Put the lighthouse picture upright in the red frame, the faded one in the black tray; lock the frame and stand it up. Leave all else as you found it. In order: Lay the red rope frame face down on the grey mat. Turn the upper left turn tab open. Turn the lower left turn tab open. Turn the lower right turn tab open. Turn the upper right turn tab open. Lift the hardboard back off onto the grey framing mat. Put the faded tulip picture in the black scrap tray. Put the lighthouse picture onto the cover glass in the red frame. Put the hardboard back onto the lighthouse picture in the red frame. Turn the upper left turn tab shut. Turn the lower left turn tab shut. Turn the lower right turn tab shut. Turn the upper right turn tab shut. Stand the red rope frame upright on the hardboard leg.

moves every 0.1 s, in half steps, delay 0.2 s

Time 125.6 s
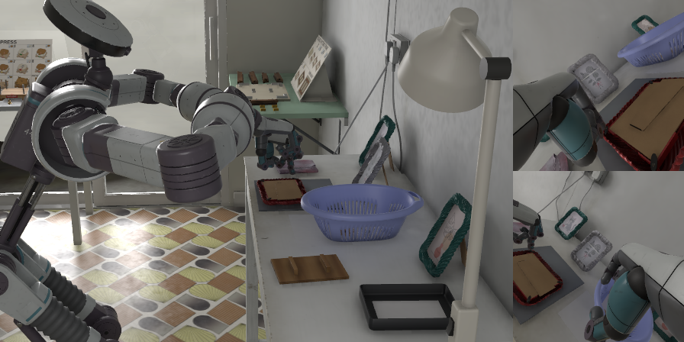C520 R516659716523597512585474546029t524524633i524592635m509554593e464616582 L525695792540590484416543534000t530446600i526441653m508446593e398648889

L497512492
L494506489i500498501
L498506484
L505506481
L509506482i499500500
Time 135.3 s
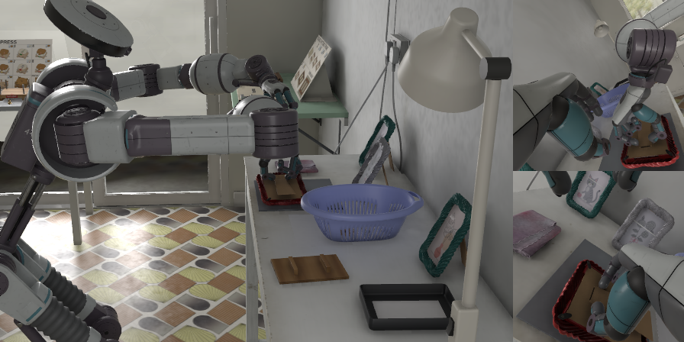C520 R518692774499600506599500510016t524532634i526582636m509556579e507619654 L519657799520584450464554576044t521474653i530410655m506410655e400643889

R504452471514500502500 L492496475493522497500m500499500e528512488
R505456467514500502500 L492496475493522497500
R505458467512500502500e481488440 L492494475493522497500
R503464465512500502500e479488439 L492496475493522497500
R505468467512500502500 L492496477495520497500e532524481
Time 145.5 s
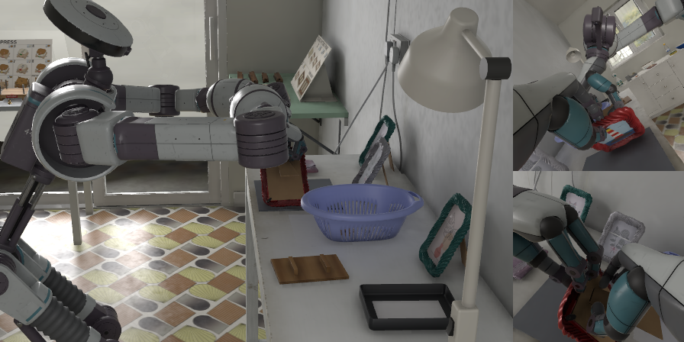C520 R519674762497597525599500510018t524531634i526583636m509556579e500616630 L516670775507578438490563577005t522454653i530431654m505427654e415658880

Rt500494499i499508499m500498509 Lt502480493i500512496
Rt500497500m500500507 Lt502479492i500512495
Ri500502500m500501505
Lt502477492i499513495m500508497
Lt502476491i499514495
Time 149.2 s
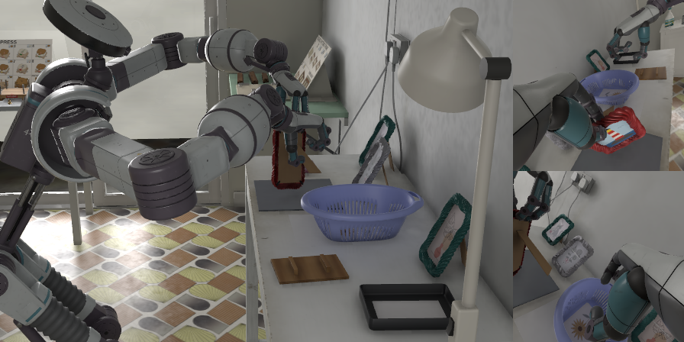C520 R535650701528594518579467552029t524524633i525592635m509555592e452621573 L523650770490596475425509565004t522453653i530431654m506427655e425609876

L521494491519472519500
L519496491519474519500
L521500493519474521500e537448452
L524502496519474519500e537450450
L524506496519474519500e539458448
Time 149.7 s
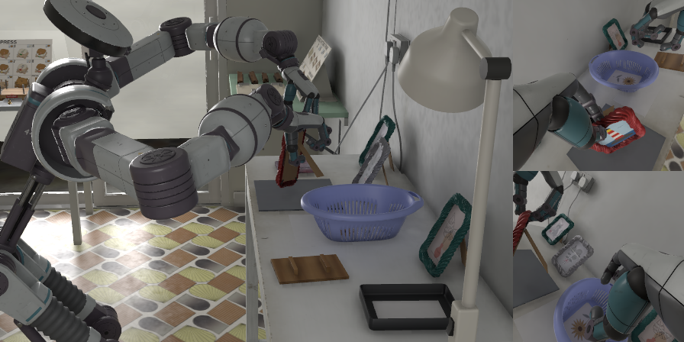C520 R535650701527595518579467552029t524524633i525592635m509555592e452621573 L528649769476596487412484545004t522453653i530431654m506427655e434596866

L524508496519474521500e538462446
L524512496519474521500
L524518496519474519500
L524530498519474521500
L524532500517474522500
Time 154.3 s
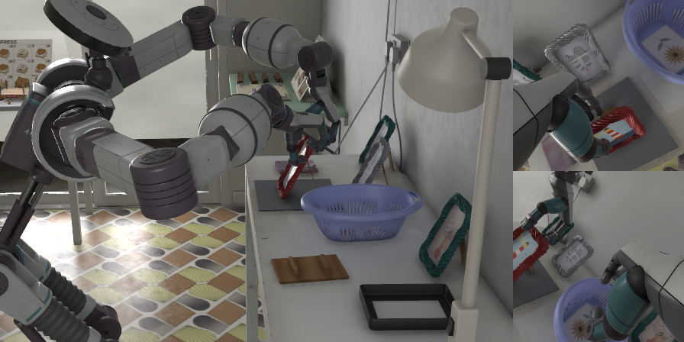C520 R535650701527595518579467552029t524524633i525592635m509555592e452621573 L537662769448585497415448496046t521475653i530408654m506408655e453588842

L536438501
L547422501e512476462
L555406504e515470451
L553408502e518474447
L535442501e511486464
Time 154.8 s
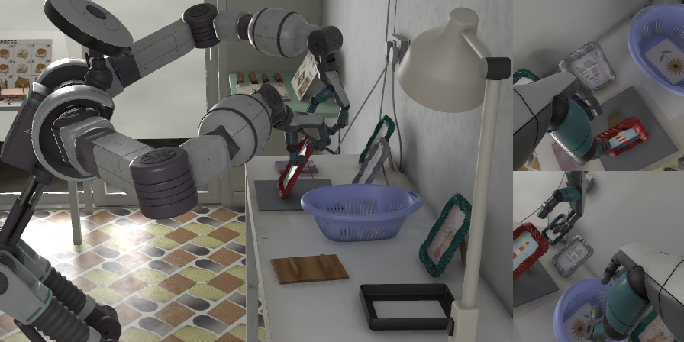C520 R535650701527595518579467552029t524524633i525592635m509555592e452621573 L547645770448585497415448496046t521475653i530408654m506408655e456583834

L512480500500500500500
hold
hold
hold
hold
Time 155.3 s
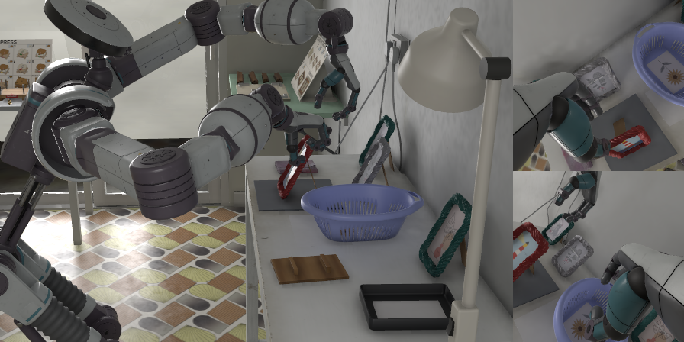C520 R535650701527595518579467552029t524524633i525592635m509555592e452621573 L552638770448585497415448496046t521475653i530408654m506408655e458581829

hold
hold
hold
hold
hold
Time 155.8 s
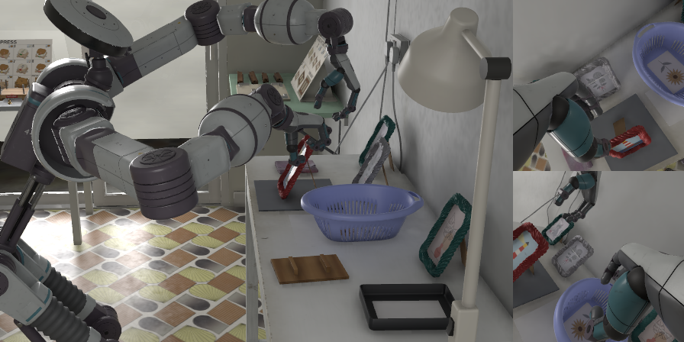C520 R535650701527595518579467552029t524524633i525592635m509555592e452621573 L552638770448586497415448496046t521475653i530408654m506408655e458581829

hold
hold
hold
hold
hold
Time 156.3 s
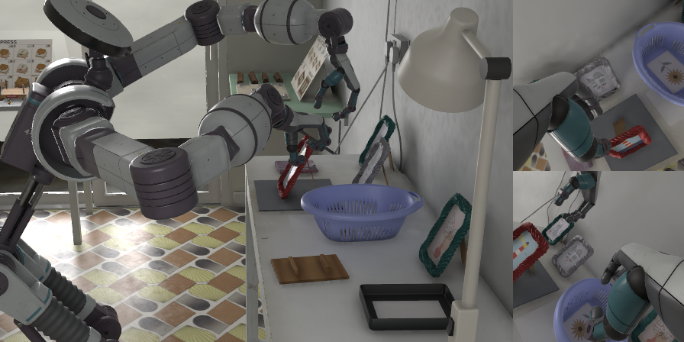C520 R535650701527595518579467552029t524524633i525592635m509555592e452621573 L552638770448586497415448496046t521475653i530408654m506408655e458581829

done
